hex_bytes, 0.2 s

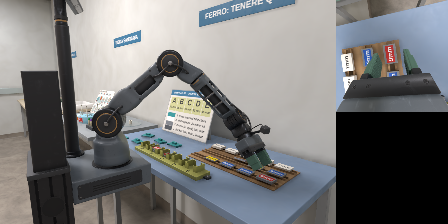R 337 327 754, 39 77 -50, -79 0 -61, 54. Base. Camera 395, 0 17 99, 100 2 0

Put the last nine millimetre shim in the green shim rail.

85B7C28BF8008008006C0800800800
